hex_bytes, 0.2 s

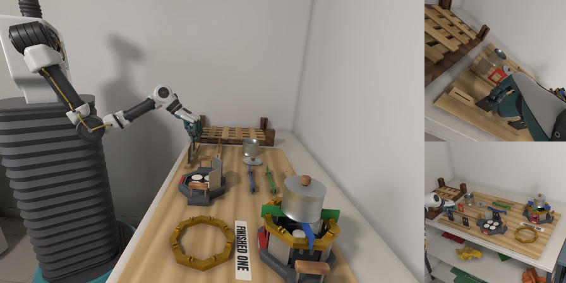R -76 305 882, 10 100 -1, 99 -10 -9, 0, tips 15 40 125, 24 54 125, 6 54 126, -10 40 66, -21 39 60. Base. Camera 391, 0 35 94, 100 -1 0

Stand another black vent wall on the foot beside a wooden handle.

800800800800800800FFF81389C7BD7E97B67DE7FB7B57D78007FF7ED7FE8017ED800800800
